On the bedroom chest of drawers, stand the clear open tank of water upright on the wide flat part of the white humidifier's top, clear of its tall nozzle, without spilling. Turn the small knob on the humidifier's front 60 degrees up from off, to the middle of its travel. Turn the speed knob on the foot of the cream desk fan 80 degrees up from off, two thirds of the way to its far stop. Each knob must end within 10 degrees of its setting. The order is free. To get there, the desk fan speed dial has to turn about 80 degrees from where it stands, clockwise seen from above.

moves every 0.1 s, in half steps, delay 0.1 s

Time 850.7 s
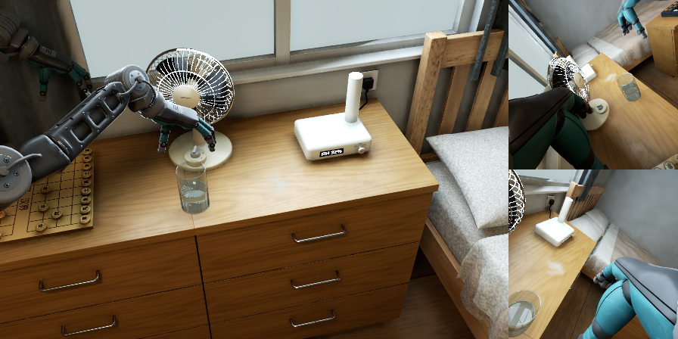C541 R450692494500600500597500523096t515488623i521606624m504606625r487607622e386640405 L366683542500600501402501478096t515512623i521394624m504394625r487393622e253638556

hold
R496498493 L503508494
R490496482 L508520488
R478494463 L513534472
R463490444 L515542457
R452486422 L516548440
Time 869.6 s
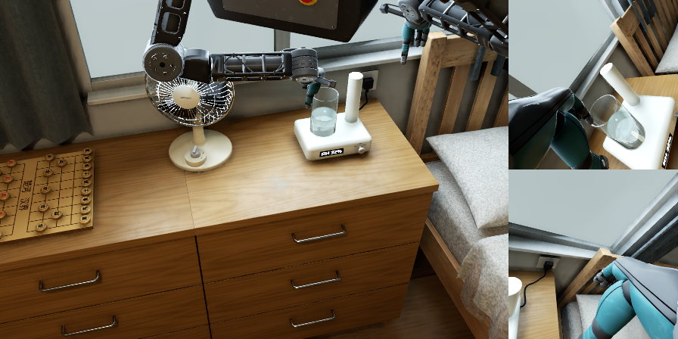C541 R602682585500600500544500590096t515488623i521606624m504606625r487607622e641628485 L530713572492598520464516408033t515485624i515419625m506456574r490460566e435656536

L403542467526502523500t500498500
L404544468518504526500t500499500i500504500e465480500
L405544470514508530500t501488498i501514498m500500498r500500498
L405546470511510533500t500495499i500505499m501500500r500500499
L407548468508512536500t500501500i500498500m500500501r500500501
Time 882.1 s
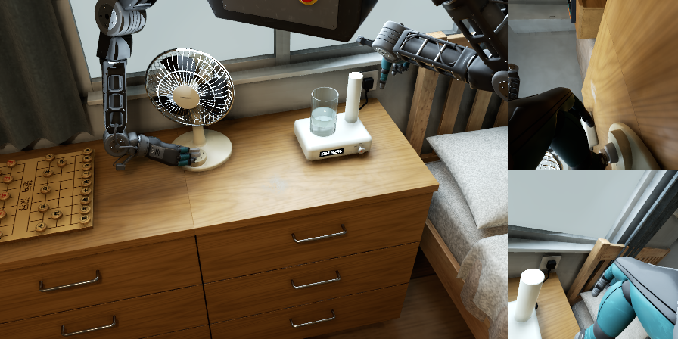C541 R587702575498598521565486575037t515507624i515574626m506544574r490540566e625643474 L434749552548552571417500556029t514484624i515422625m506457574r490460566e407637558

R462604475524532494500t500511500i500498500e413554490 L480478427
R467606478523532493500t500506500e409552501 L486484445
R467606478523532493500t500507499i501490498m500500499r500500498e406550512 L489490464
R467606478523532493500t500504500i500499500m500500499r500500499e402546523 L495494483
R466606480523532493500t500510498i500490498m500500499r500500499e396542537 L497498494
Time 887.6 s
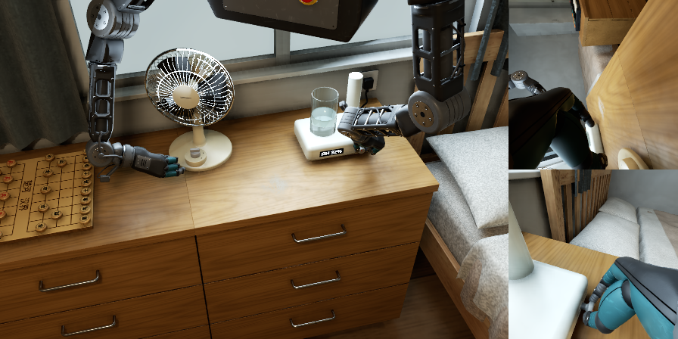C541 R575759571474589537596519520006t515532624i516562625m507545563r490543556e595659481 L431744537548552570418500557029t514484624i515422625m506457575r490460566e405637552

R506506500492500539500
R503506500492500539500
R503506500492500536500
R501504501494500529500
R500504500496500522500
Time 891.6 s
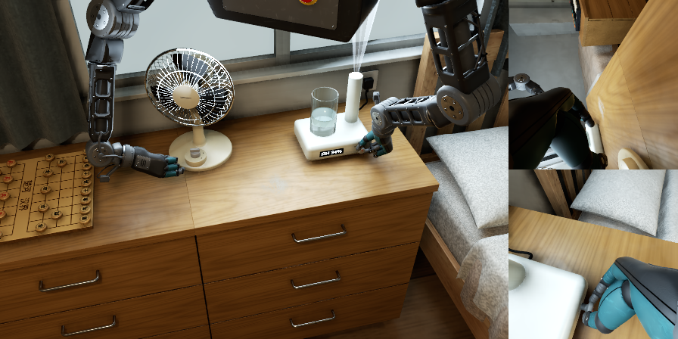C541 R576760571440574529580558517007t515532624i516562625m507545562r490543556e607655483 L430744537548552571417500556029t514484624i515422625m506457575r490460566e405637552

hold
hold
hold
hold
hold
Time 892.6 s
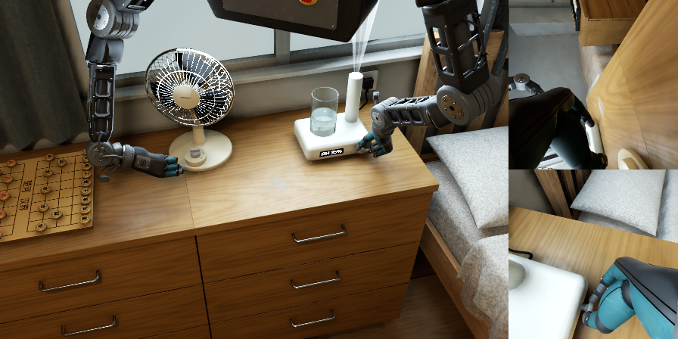C541 R576760571440574529580558517007t515532624i516562625m507545562r490543556e607655483 L430744537548552571417500556029t514484624i515422625m506457575r490460566e405637552

hold
hold
Rt502513496i502487496
Rt501505499i501495499
Rt500499500i500501500
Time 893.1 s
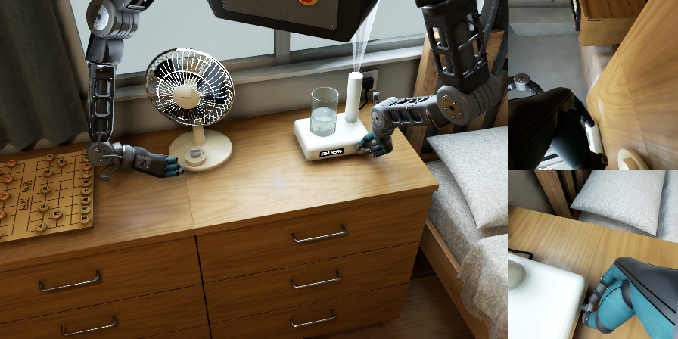C541 R576760571440574529580558517007t515532624i516562625m507545562r490543556e607655483 L430744537548552571417500556029t514484624i515422625m506457575r490460566e405637552

Rt500497500i500503500
Rt500495500i500505500
Rt500494500i499506500m500500502r500499504
R500500500i499504500m500498507r500499505
Rm500499508r500499505
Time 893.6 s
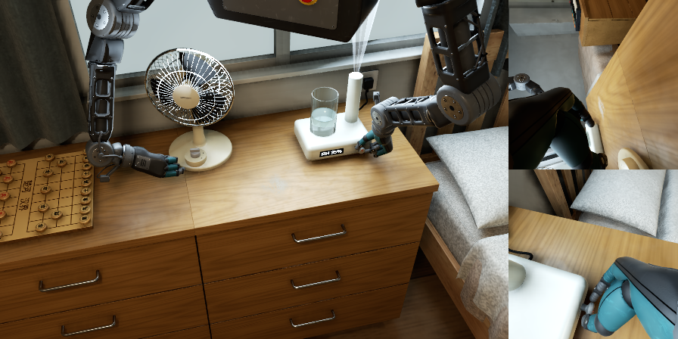C541 R576760571440574529580558517016t515526624i515568625m507545563r490542557e607655483 L430744537548552571417500556029t514484624i515422625m506457575r490460566e405637552

Rm500499508r500499506
Rm500499504r500499505
Rm500499503r500499504
Rm500500502
Rr500500501
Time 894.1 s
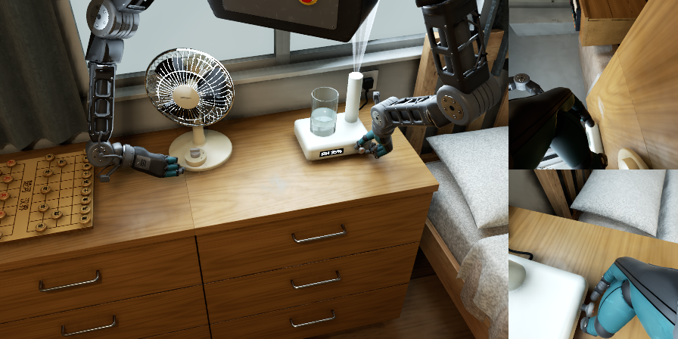C541 R576760571440574529580558517017t515524624i515569625m507543573r490540565e607655483 L430744537548552571417500556029t514484624i515422625m506457575r490460566e405637552

hold
hold
hold
R499500499
hold
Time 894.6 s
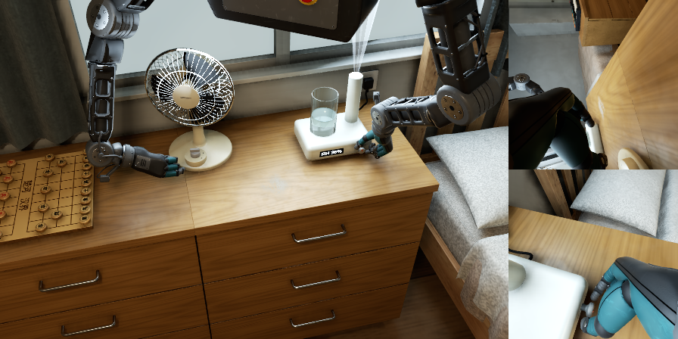C541 R576760571440574529580558517017t515524624i515569625m507543574r490541566e607655483 L430744537548552571417500556029t514484624i515422625m506457575r490460566e405637552

hold
hold
hold
R503496497t500494500i500506500e507496499
R507492493t500492500i500508500e513494494
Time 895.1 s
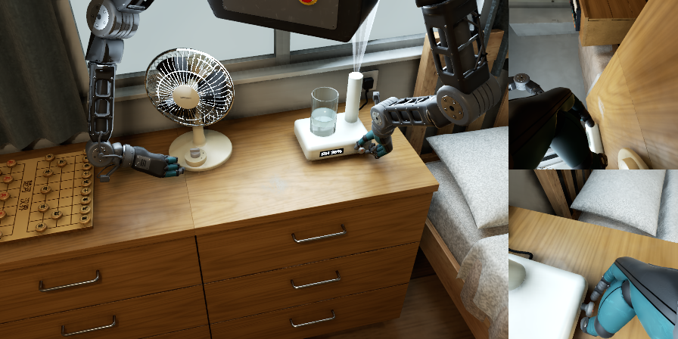C541 R576760571440574529580558517017t515524624i515569625m507543574r490541566e608655483 L430744537548552571417500556029t514484624i515422625m506457575r490460566e405637552

R515484487e521488484
R518476475i500504500e526484472
R525466462e535474458
R530458449e540466448
R531450439e546456440
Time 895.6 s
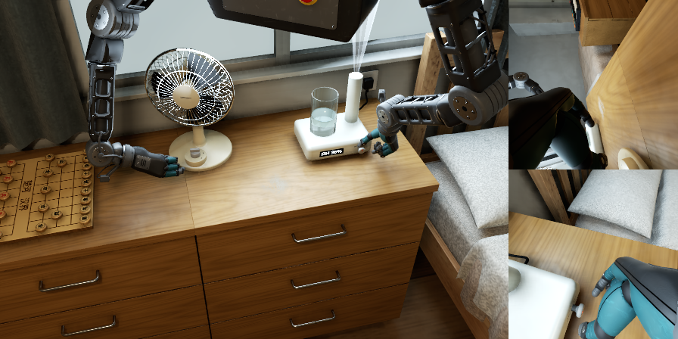C541 R581754565440575529580557517029t515516624i515578625m507543574r490541566e615649475 L430744537548552571417500557029t514484624i515422625m506457575r490460566e405637552

R527448435e544450439
R523454436e540452445
R518460446e532456455
R513472461e523466469
R508482476e515478481
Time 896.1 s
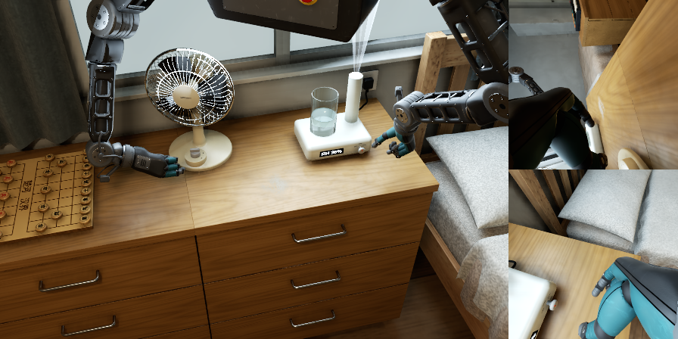C541 R587743551440575529580557517029t515516624i515578625m507543574r490541566e623640464 L430744537548552570418500557029t514484624i515422625m506457575r490460566e405637552

R502492490e507490493
Re503496497
R500500500
hold
hold
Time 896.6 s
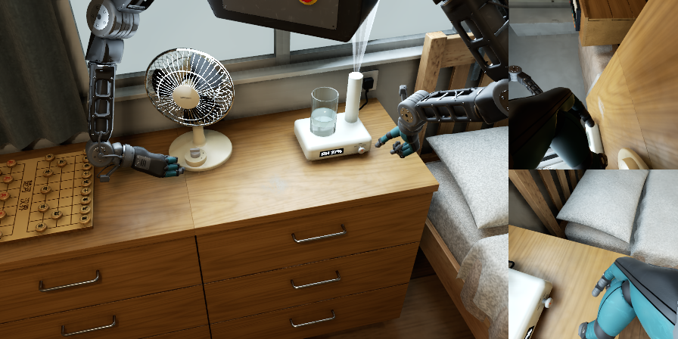C541 R588740548440574529580558517029t515516624i515578625m507543574r490541566e625637462 L430744537548552571417500557029t514484624i515422625m506457575r490460566e405637552

hold
hold
hold
hold
hold
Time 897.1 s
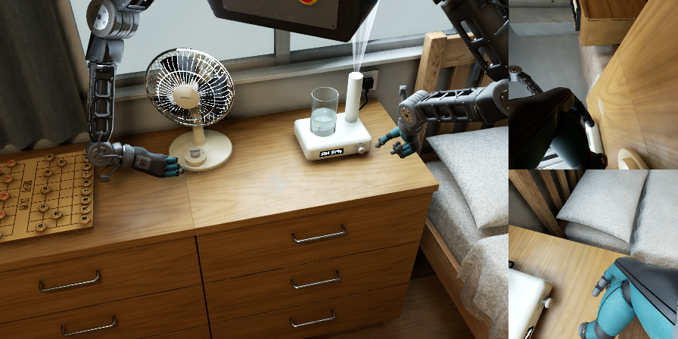C541 R588740548440574529580558517029t515516624i515578625m507543574r490541566e625637462 L430744537548552571417500556029t514484624i515422625m506457575r490460566e405637552

hold
hold
hold
hold
hold
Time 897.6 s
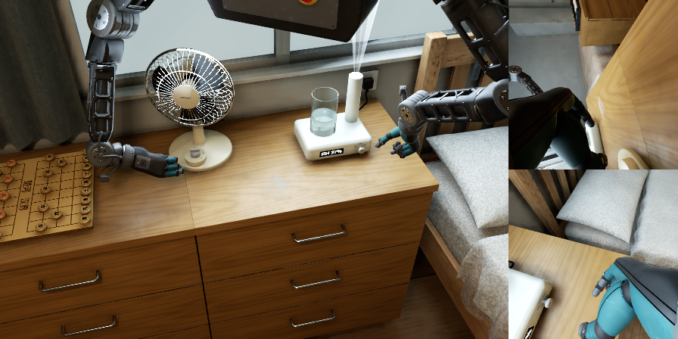C541 R588740548440574529580558517029t515516624i515578625m507543574r490541566e625637462 L430744537548552571417500556029t514484624i515422625m506457575r490460566e405637552

hold
hold
hold
hold
hold
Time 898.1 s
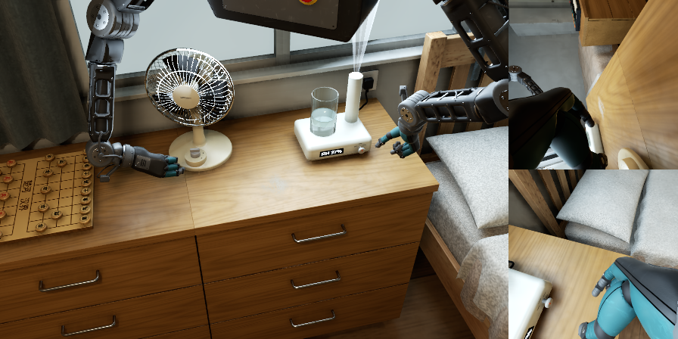C541 R588740548440574529580558517029t515516624i515578625m507543574r490541566e625637462 L430744537548552571417500556029t514484624i515422625m506457575r490460566e405637552

hold
hold
hold
hold
hold
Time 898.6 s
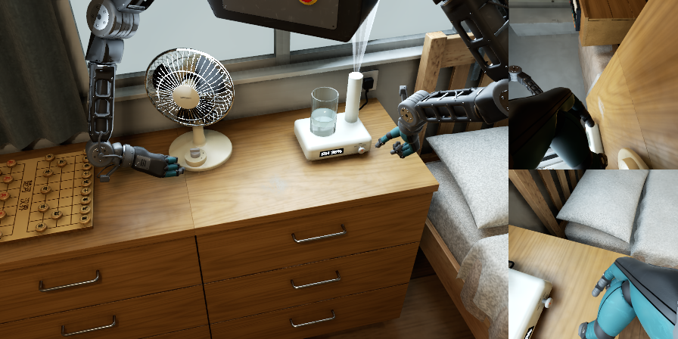C541 R588740548440574529580558517029t515516624i515578625m507543574r490541566e625637462 L430744537548552571417500556029t514484624i515422625m506457575r490460566e405637552

hold
hold
hold
hold
hold
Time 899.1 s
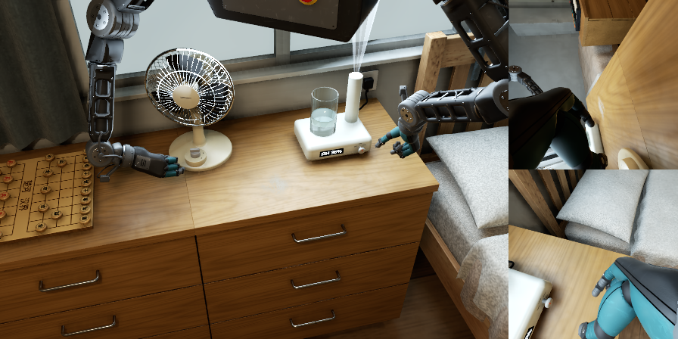C541 R588740548440574529580558517029t515516624i515578625m507543574r490541566e625637462 L430744537548552571417500556029t514484624i515422625m506457575r490460566e405637552

hold
hold
hold
hold
hold
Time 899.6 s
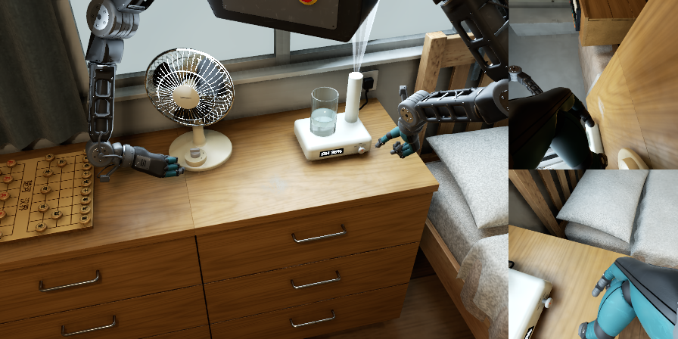C541 R588740548440574529580558517029t515516624i515578625m507543574r490541566e625637462 L430744537548552571417500556029t514484624i515422625m506457575r490460566e405637552

hold
hold
hold
hold
hold
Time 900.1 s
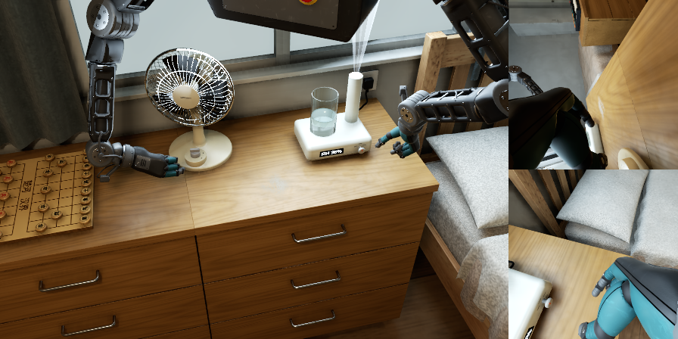C541 R588740548440574529580558517029t515516624i515578625m507543574r490541566e625637462 L430744537548552571417500556029t514484624i515422625m506457575r490460566e405637552

done
